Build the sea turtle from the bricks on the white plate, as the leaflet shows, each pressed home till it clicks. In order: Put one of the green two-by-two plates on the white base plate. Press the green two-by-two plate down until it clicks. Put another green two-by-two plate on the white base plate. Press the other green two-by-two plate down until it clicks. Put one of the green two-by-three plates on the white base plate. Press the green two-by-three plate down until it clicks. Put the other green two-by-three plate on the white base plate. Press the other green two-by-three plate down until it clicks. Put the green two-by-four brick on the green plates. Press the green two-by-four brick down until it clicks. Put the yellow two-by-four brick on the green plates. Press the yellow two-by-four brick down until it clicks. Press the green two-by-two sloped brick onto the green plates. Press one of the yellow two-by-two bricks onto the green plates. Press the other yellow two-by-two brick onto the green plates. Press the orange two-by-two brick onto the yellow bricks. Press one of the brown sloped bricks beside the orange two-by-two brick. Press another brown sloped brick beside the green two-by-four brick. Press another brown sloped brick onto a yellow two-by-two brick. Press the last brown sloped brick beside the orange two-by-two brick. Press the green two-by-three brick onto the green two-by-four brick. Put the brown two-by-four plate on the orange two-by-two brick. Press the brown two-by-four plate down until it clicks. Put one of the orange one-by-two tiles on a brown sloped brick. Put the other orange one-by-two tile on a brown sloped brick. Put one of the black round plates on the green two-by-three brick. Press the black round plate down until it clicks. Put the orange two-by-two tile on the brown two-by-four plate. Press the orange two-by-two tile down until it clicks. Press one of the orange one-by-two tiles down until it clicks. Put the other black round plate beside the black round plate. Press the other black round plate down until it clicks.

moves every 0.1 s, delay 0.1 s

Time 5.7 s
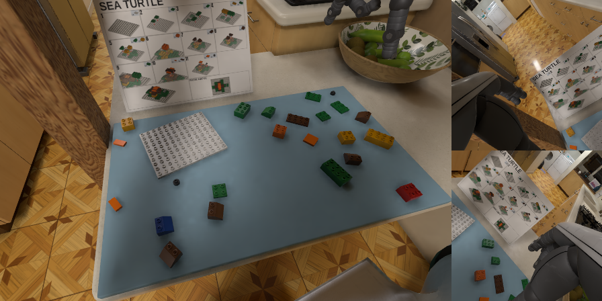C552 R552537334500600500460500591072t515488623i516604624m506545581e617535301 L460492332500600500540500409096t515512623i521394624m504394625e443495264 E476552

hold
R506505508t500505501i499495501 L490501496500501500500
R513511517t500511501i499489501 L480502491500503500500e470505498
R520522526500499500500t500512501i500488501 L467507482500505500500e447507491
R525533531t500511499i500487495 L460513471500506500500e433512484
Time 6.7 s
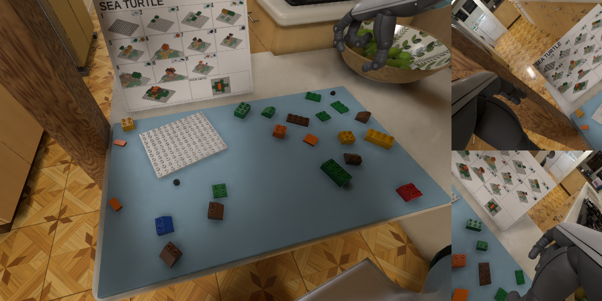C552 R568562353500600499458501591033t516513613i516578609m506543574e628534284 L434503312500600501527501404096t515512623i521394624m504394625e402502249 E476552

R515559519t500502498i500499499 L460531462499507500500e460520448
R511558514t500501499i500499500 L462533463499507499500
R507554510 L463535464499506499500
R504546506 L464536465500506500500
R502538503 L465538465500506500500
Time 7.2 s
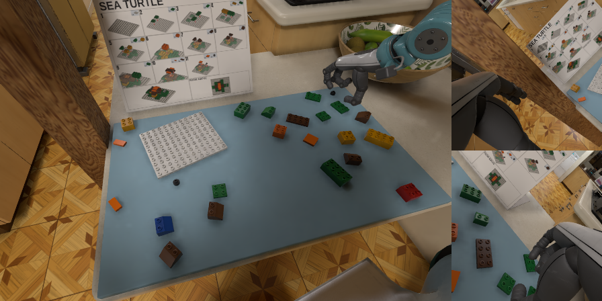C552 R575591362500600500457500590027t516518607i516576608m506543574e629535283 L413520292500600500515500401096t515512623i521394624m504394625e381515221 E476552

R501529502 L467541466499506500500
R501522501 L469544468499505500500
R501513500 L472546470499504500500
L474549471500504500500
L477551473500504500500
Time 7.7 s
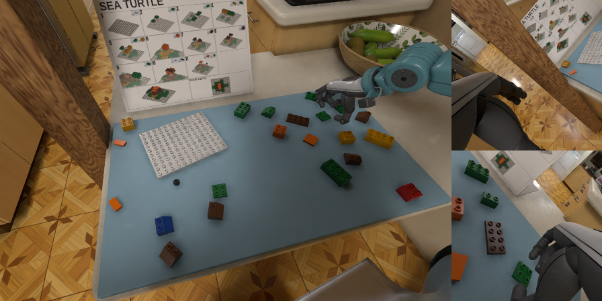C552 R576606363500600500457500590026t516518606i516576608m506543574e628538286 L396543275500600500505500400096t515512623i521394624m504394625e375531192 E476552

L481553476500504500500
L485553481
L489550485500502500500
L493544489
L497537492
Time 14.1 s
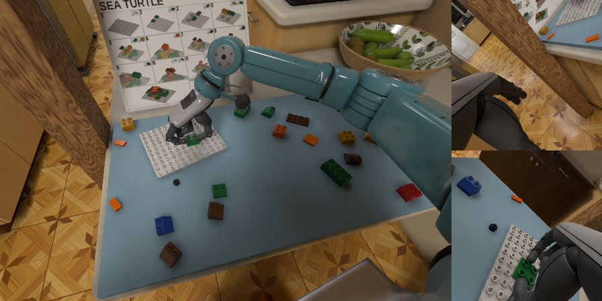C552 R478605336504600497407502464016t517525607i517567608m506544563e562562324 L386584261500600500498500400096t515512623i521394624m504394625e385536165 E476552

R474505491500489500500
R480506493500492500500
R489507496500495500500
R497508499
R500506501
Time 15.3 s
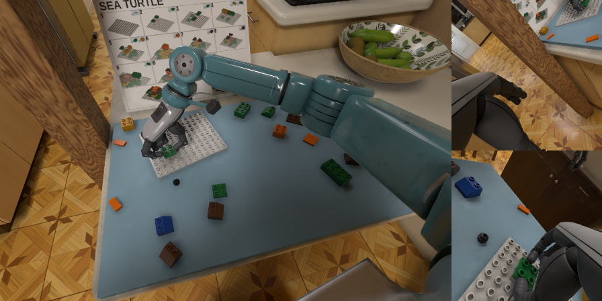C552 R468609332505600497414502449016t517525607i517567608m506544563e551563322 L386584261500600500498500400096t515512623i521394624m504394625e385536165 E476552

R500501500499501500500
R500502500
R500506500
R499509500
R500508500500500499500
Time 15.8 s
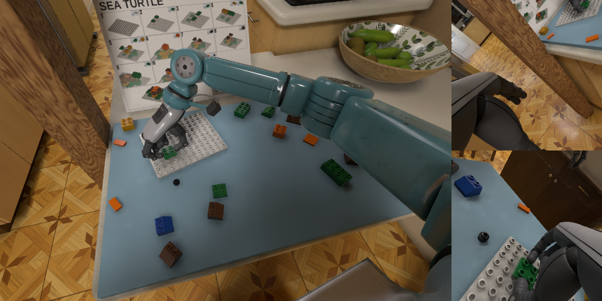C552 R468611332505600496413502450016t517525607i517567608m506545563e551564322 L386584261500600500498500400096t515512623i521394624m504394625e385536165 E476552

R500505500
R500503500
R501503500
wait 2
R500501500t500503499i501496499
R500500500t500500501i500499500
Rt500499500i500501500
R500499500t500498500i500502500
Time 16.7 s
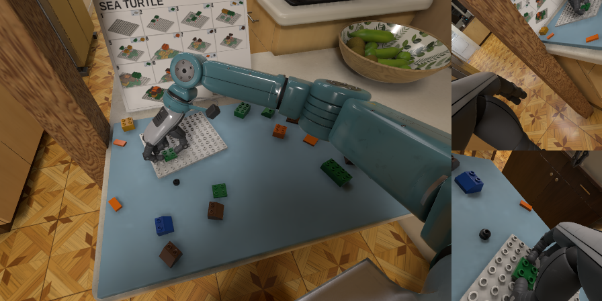C552 R468612332505600496413503450016t517525607i517567609m506545563e550565322 L386584261500600500498500400096t515512623i521394624m504394625e385536165 E476552

R500494500500500501500t500497500i500503500e502494502
R498488499500500502500t499496500i499503500
R494489497499501507500t499494500i499507500m500499504
R490495495498501512500t499496499i499506499m500498507
R491501495498501511500i500504499m500498507
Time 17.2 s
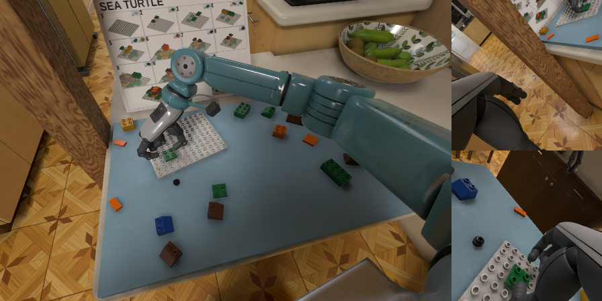C552 R466609331498600495413496451025t516519607i516573609m506545565e551564322 L386585261500600500498500400096t515512623i521394624m504394625e385536165 E476552

R493503496499501508500m500499507
R496504498499500505500m500500505
R499505499
R501507500t501500500
R502511499
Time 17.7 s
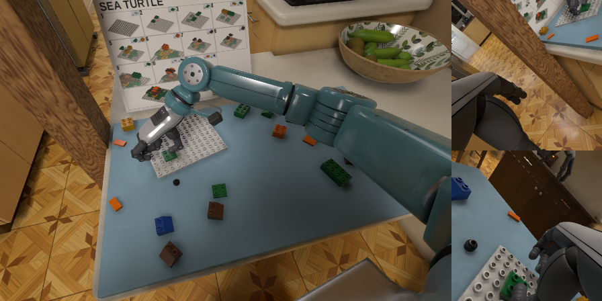C552 R463610330487599493414486451026t516518606i516576608m506543574e553568321 L386585261500600500498500400096t515512623i521394624m504394625e385536165 E476552

R502514499499500500500
R502516498t501499501 L500501500
R502516498
hold
R501516498t501497502
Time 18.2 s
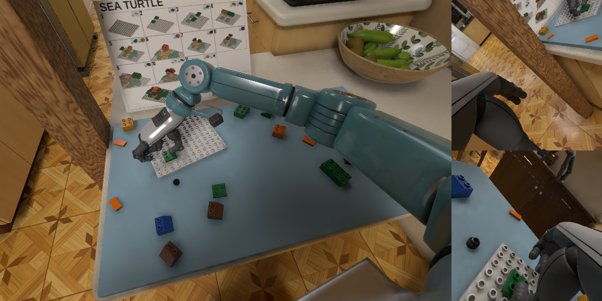C552 R463611331488599493414486451024t516520605i516576608m506543574e553569321 L386585261500600501498501400096t515512623i521394624m504394625e385537165 E476552

hold
Rt501496502
hold
R501515497t501495503
R500508498499500500500
R500500499
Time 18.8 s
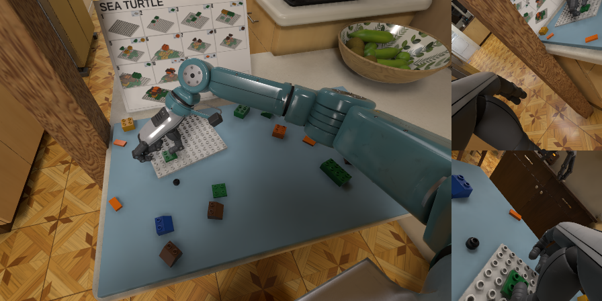C552 R463611330489599494414487451026t516519606i516576608m506543574e553569321 L386585261500600500498500400096t515512623i521394624m504394625e385537165 E476552

R506493496500502501500t501496502
R514487492500504500500
R530486483501507499500t500500499
R543490475501510497500t499502499e555493500
R553494470501512496500t499503499
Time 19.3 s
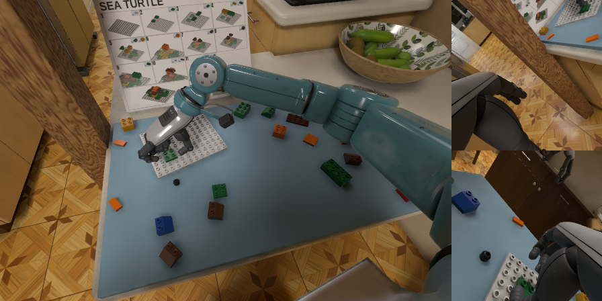C552 R472606325490599496410489458029t517516608i516576608m506543574e562568321 L386585261500600501498501400096t515512623i521394624m504394625e385536165 E476552

R554496469501512495500
R551499470501511495500t500501499
R545500473501510496500 L500500500
R537502478500509497500
R529503483500507497500
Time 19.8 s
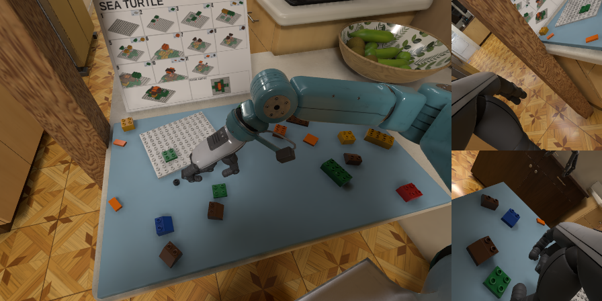C552 R498604310497600500403497478026t516518606i516576608m506543574e592563316 L386584261500600501498501400096t515512623i521394624m504394625e385536165 E476552

R521504488499505497500
R514504492499503498500
R506503496
hold
R500500500
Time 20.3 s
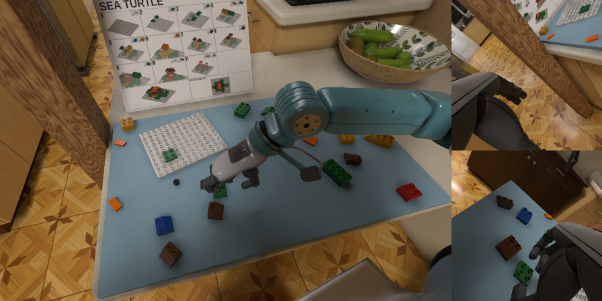C552 R506606305500600500401500484026t516518606i516576608m506543574e602561311 L386584261500600500498500400096t515512623i521394624m504394625e385536165 E476552

hold
R499501501
R493503504
R487506506
R485511507
R486516506501500500500
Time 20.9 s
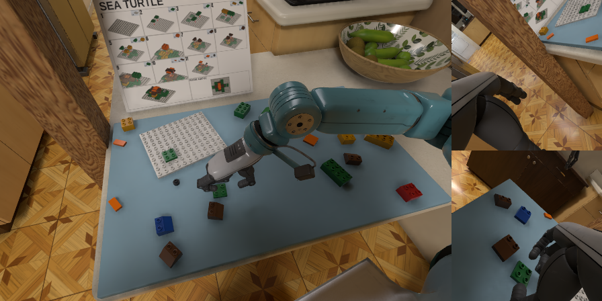C552 R503608307500600499401500484026t516518606i516576608m506543574e597563313 L386584261500600500498500400096t515512623i521394624m504394625e385536165 E476552

R492518504
R497516501
R500511500
R500506500
R500503500
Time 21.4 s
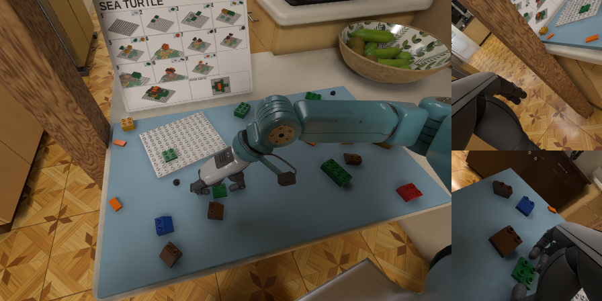C552 R500615308500600500401500484026t516518606i516576608m506543574e595567312 L386584261500600500498500400096t515512623i521394624m504394625e385536165 E476552

hold
hold
Rt500502500i500498500
Rt500504500i500495500
hold
Rt500503500
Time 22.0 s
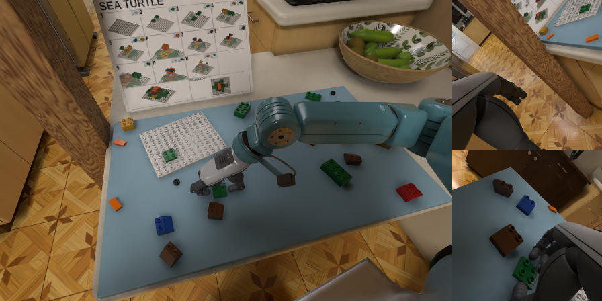C552 R500615308500600500401500484023t516520606i517573607m506543574e595567312 L386584261500600500498500400096t515512623i521394624m504394625e385536165 E476552

Rt500502500i500496501
Ri500496501
Rt501502500i501496501
Rt501503500i501495500
Rt501504500i501495500
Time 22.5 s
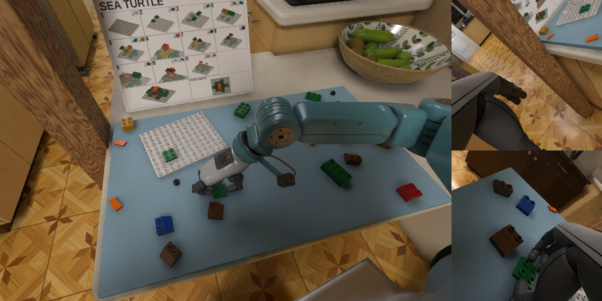C552 R500615308500600500401500484016t517524606i517568608m506543574e595567312 L386584261500600500498500400096t515512623i521394624m504394625e385536165 E476552

Rt500501500i500499500
Ri500498499
Rt500503498i500496498m500500497
Rt500505498i501494498
R501498500m500500497
R501494500t500506498i501493498m500500497
R500489500m500500497
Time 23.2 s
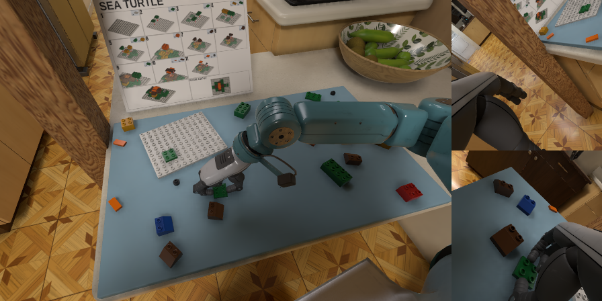C552 R500615308500600500401500484015t517525606i517568607m506543571e595567312 L386584261500600500498500400096t515512623i521394624m504394625e385536165 E476552

R499485500m500500497
R500485500m500500497
R500486500
R500491500m500500497
hold
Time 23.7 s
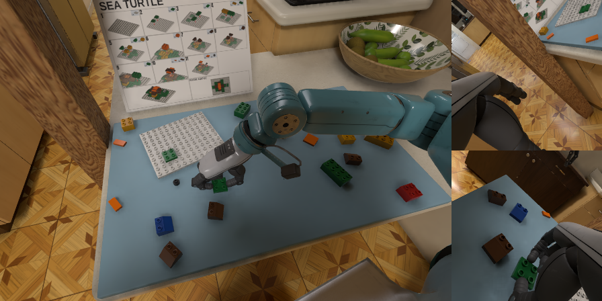C552 R500608308500600501401500484015t517525606i517568608m506543566e595564313 L386584261500600500498500400096t515512623i521394624m504394625e385536165 E476552

hold
Rm500501498
R499500501500501500500
R494498506499505499500
R488495512499511499500
R480495519499518499500e481500509
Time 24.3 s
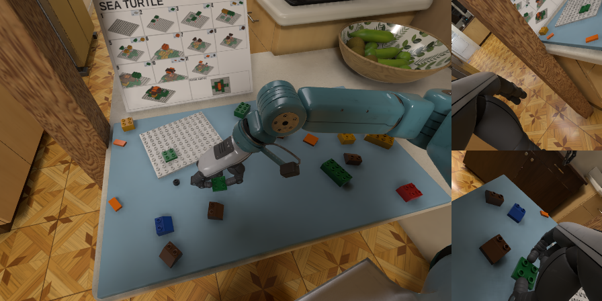C552 R499607309500600500401500487016t517525606i517568608m506544563e594564314 L386584261500600500498500400096t515512623i521394624m504394625e385536165 E476552

R473497525498523499500
R469498529498526499500
R468498531498528499500
R467499532498529500500
R467500532497529500500
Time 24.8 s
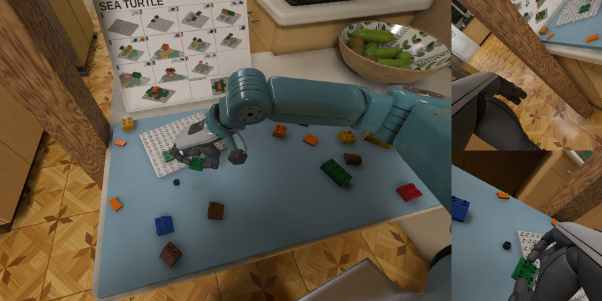C552 R484606324502600495406503533016t517525606i517568608m506544563e576567320 L386584261500600500498500400096t515512623i521394624m504394625e385536165 E476552

R469501530497528500500
R470502529498527500500
R473502526499525501500
R476502523499522501500
R479503521499519501500
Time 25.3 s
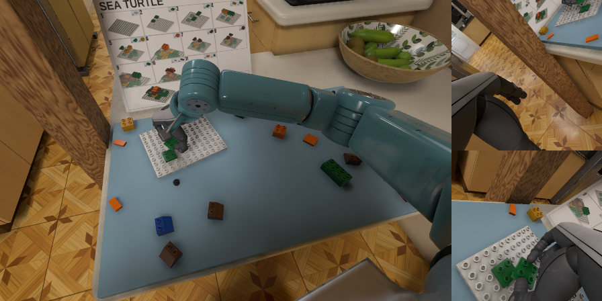C552 R468606339497599490432506573016t517525606i517568608m506544563e557569321 L386584261500600500498500400096t515512623i521394624m504394625e385536165 E476552

R482504518499516501500e475497499
R486506514500513501500
R489507511500510500500
R494508506500506500500
R498507502
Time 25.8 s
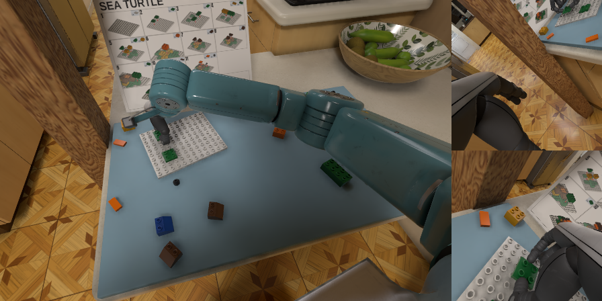C552 R460609346494599489451507587016t517525606i517568608m506544563e547569320 L386584261500600500498500400096t515512623i521394624m504394625e385536165 E476552

R500506500
hold
hold
hold
R501501499500499501500
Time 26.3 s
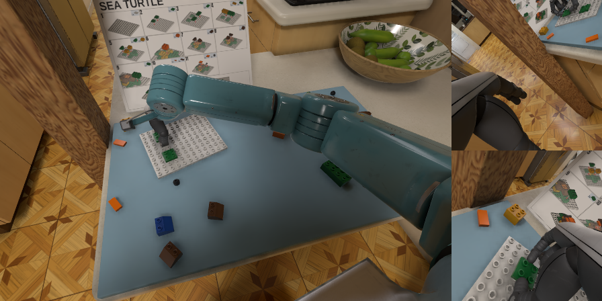C552 R460611347494599489453507588016t517525606i517568608m506544563e547570319 L386584261500600500498500400096t515512623i521394624m504394625e385536165 E476552

R501502498500499502500
R501503499
R500504500500500501500
R500505500
R500504500
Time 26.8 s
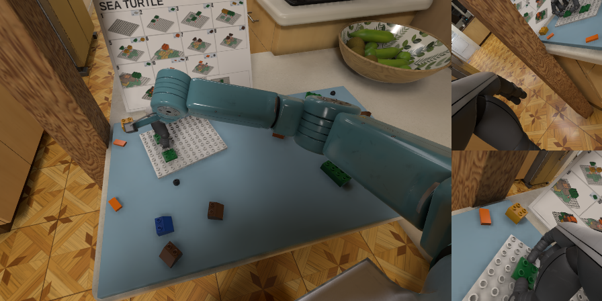C552 R460613346492599489452506588016t517525606i517568608m506544563e548571319 L386584261500600500498500400096t515512623i521394624m504394625e385536165 E476552

R501504500
hold
R501504500499500499500
hold
hold
R500502500500500500500t500504499i501495499
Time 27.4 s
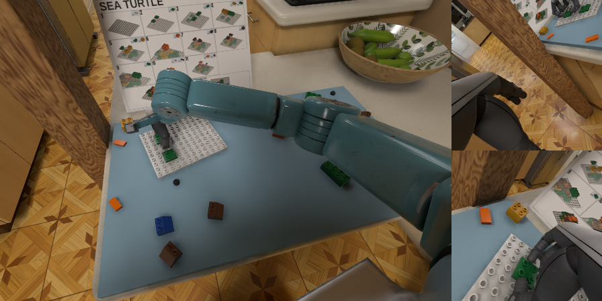C552 R460613346492599489452506588016t517525606i517568608m506544563e548571319 L386584261500600500498500400096t515512623i521394624m504394625e385536165 E476552

R500500500t500501500i500498500
Rt500499500i500501500
R500499500t500498500
R500494501502500500500t500497500i500503500
R499488503505500500500t500497500i500503500
R497489506510499499500t499495500i499506500m500499503
R495495509514499499500m500500506
R495500509514499499500m500500507
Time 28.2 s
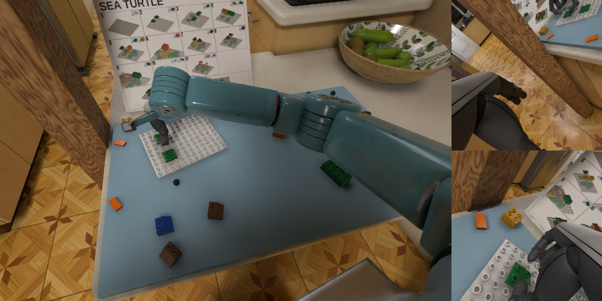C552 R459609348492600496452500588022t517521606i517572608m506544563e548570319 L386584261500600500498500400096t515512623i521394624m504394625e385536165 E476552

R496503507511499500500m500500506
R498505504506499500500m500500505
R500506501502500500500m500500504
R501509500
R502513499500500499500t500499500
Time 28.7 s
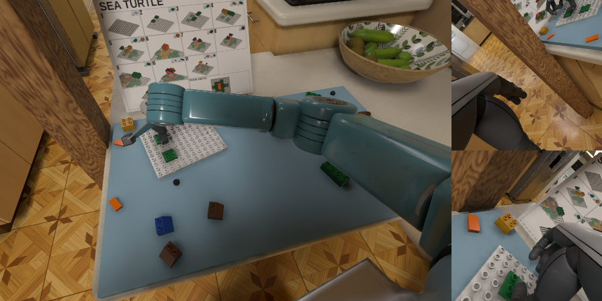C552 R458610352493599512451486586026t516519606i516575608m506544573e547571319 L386584261500600501498501400096t515512623i521394624m504394625e385536165 E476552

R503516499
R504519500501500499500t501498501
R504519500
Rt502496502
Rt501495502
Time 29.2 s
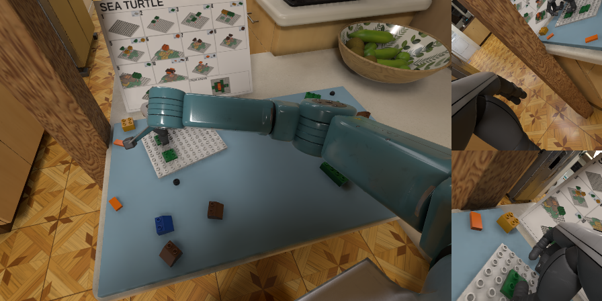C552 R458611351493599513450485585023t516522605i516575608m506544574e547572319 L386585261500600501498501400096t515512623i521394624m504394625e385537165 E476552

Rt501494503
Rt501493503
Rt502492503
R503517502t502491503
R502510502500501500500e502500500
R501502502499501500500t502491502
R507495503499503501500t501491502
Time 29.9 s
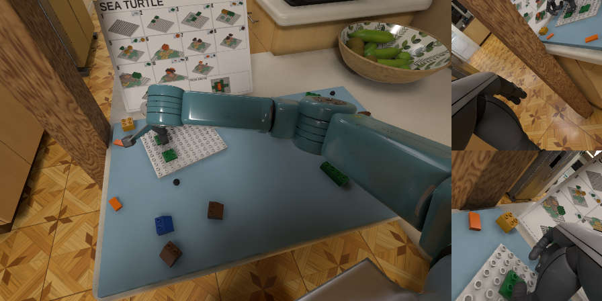C552 R458610352494599512451486586025t517520607i516575608m506544574e546571319 L386585261500600501498501400096t515512623i521394624m504394625e385537165 E476552

R516490503500506501500t501493501
R533488508500512501500t499500499
R549491511499517500500t499505498
R559494514499521499500e536498503
R561495515498522499500t499504499e536496502
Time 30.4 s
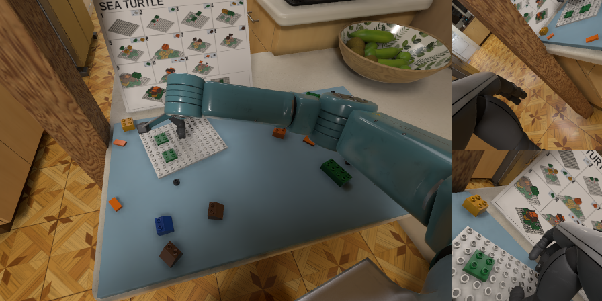C552 R474606355495599511469488594029t517515607i516575608m506544574e555570320 L386584261500600501498501400096t515512623i521394624m504394625e385536165 E476552

R562496515498523499500e535497500
R562497515498523499500e535498498
R562498515498523499500e534497496
R562498515497523499500e534496495
R562499514497523500500e533495493
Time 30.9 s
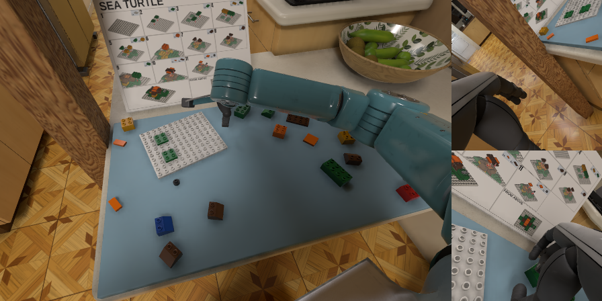C552 R507604363500600509510491599026t516518607i516575608m506544574e574569320 L386584261500600501498501400096t515512623i521394624m504394625e385536165 E476552

R562500515498522500500e533494492
R563500515498522500500e531493491
R563500515498523500500e529493490
R562500515498523500500e527492490
R562501515498522500500e525491490
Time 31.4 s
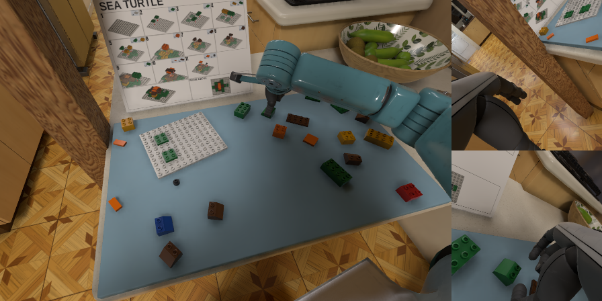C552 R540604370502600504549495587026t516518607i516575608m506544574e591566315 L386584261500600501498501400096t515512623i521394624m504394625e385536165 E476552

R562501515499522501500e523491490
R561501514499522501500e520491491
R557502513499521501500
R550502512499518501500
R542503510499515500500
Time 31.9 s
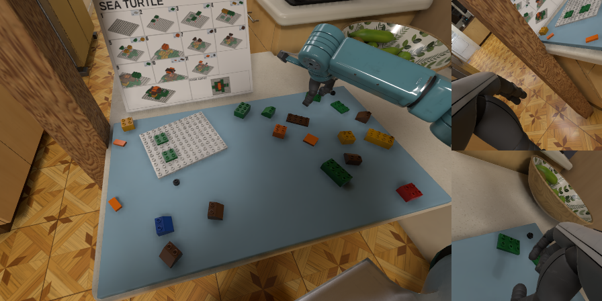C552 R575604378501600501581499559026t516518607i516575608m506544574e604560309 L386584261500600500498500400096t515512623i521394624m504394625e385536164 E476552

R534504508499512500500
R524505506500509500500
R516504503500506500500
R507503501
R502501501
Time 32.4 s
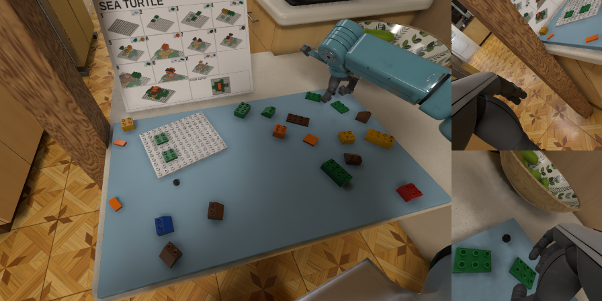C552 R586606381500600499589500546026t516518607i516575608m506544574e605560308 L386584261500600500498500400096t515512623i521394624m504394625e385536165 E476552

hold
hold
R507502499
R514505499501500500500
R516512499
R514517499
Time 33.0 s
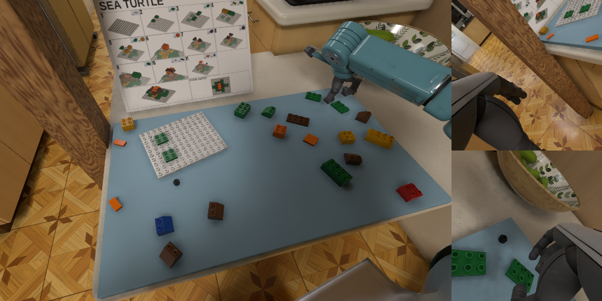C552 R589607381500600500588500547026t516518607i516575608m506544574e607559307 L386584261500600500498500400096t515512623i521394624m504394625e385536165 E476552

R508518499
R503515500
R500511500
R499507500
hold
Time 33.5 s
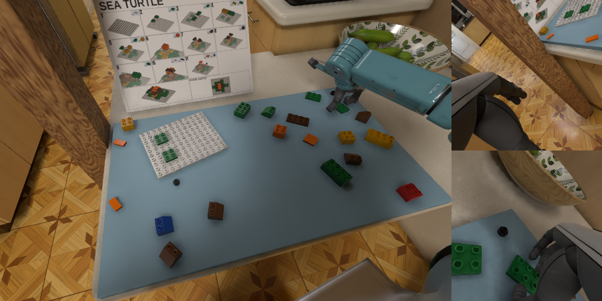C552 R593615380500600500589500546026t516518607i516575608m506544574e608561305 L386584261500600500498500400096t515512623i521394624m504394625e385536165 E476552

hold
R500502500
hold
Rt500503500i500498500
Rt501505500i501495500
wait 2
Ri500495500
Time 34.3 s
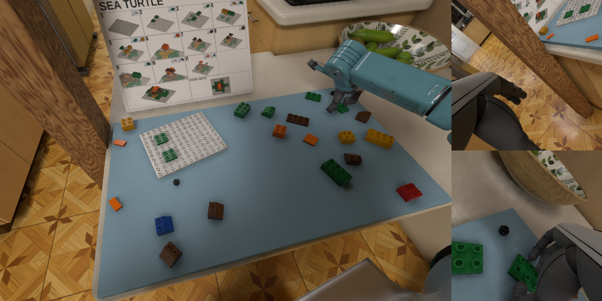C552 R593615380500600501589499546021t516522606i517571607m506544574e608561305 L386584261500600500498500400096t515512623i521394624m504394625e385536165 E476552

hold
Rt500497500i500496500
Ri501496500
R500501500i501496500
Ri501496500
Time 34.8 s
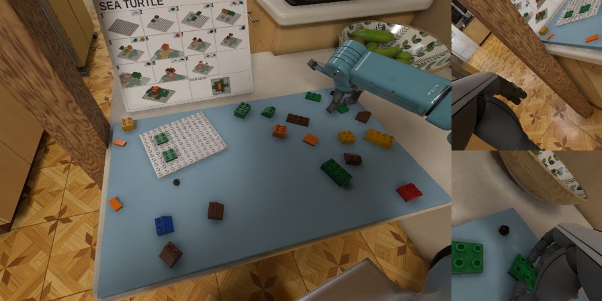C552 R593615380500600501589499546019t516521606i517567607m506544574e608561305 L386584261500600500498500400096t515512623i521394624m504394625e385536165 E476552

Ri500496501
Rt500501500i499500500
Rt500504500i500498499m500500498
Rt501507499i501496498m500500497
Ri501495498m500500497
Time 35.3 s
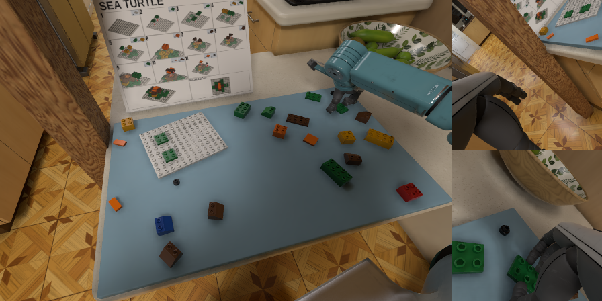C552 R593615380500600501588500547017t516522607i518565607m506544572e608562305 L386584261500600500498500400096t515512623i521394624m504394625e385536165 E476552

R501498500t500506498i501493497m500500497
R501495501t500505498i501492497m500500497
R501489501m500500497
R500485500m500500497
R500484500
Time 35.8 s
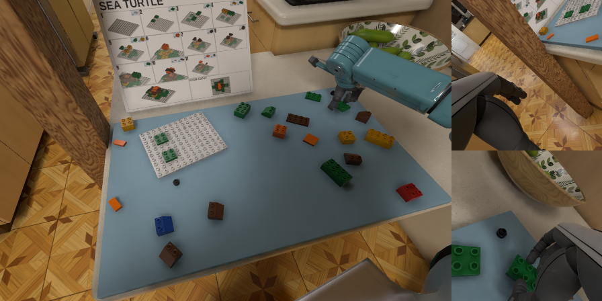C552 R593612380500600500588500547016t517524608i517566608m506544568e608561305 L386584261500600500498500400096t515512623i521394624m504394625e385536165 E476552

R500486500m500500497
R500492500
R500497500m500500497
hold
hold
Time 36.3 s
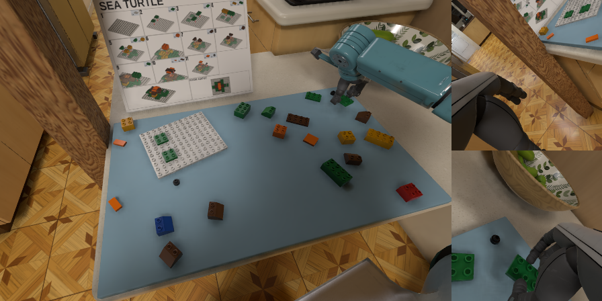C552 R593608380500600500589500547016t517524608i517566608m506544564e609559306 L386584261500600500498500400096t515512623i521394624m504394625e385536165 E476552

R493498497500495501500e505494497
R485495494500488501500
R477494491500480501500
R470496488500474501500
R466497486500471501500
